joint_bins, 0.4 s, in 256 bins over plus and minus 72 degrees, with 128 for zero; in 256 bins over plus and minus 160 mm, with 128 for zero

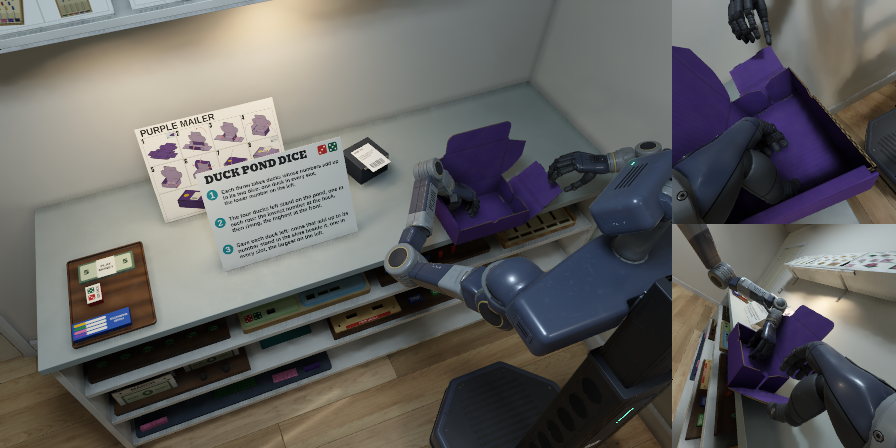R joints 84 103 -113 98 2 49 76, 443 -250 135, 24 47 -85, 39 75 52, 50, tips 15 14 125, 21 79 125, 4 79 125, -13 80 121, -28 82 109. L joints 19 64 -63 62 90 -83 -53, 515 17 19, -16 -3 -99, -1 100 -3, 51, tips 15 -14 124, 21 -79 125, 4 -80 125, -13 -80 121, -27 -81 110. Torso joints 482. Base. Camera -353 751 1290, 60 -22 -77, -36 -93 -1

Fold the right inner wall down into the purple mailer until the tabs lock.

117 119 124 91 116 163 123 132 128 128 128 128 128 128 128 128 128 128 128 128 128 128 128 128 128 128 128 128 128 128 154 128 128 128 128 128 128 128 129 129 128 128 128 128 128 128 127 128 128 128
